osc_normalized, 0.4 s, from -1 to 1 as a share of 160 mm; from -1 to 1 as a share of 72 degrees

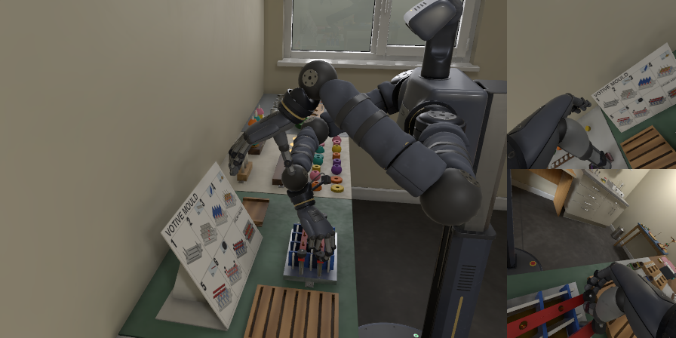R 319 203 90, 0 0 -100, -69 73 0, 16, tips 12 32 124, 25 62 125, 5 63 125, -10 42 56, -22 42 51. L 449 400 427, 0 0 -100, -100 0 0, 96, tips 15 12 123, 21 -106 124, 4 -106 125, -13 -107 122, -28 -104 102. Base. Camera 319 1250 813, 16 -90 -41, -98 -17 -1

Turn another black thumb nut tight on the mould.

[-0.007, -0.005, -0.002, 0.003, -0.002, -0.233, 1.00, 0.012, -0.002, 0.002, 0.000, 0.000, 0.000, 0.000, 0.000, 0.000, -0.006, 0.006, 0.001, 0.000, 0.000, 0.000, 0.000, 0.000, 0.000, 0.000, 0.000, 0.000, -1.00, 0.000, 0.000, 0.000, 0.000, 0.000, 0.000, 0.000, 0.000, 0.000, 0.000, 0.000, 0.000, 0.000, 0.000, 0.000, 0.000, 0.000, 0.000]
